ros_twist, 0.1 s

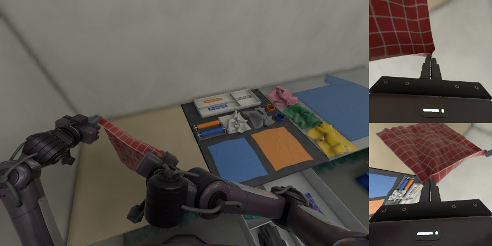R 353 75 1176, 70 21 -68, 28 80 54, 2. L 521 327 1172, 90 -7 -43, 21 94 27, 2. Base. Head 0 49. Camera 134 1 1591, 66 0 -75, 0 -100 0

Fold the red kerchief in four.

right_twist: {linear: {x: -0.007, y: 0.004, z: 0.002}, angular: {x: 0.00, y: 0.00, z: 0.00}}
right_gripper: {position: 0.003}
left_twist: {linear: {x: -0.007, y: 0.004, z: 0.002}, angular: {x: 0.00, y: 0.00, z: 0.00}}
left_gripper: {position: 0.003}
cmd_vel: {linear: {x: 0.000, y: 0.000}, angular: {z: 0.00}}
head: {pan: 0.00, tilt: 0.00}
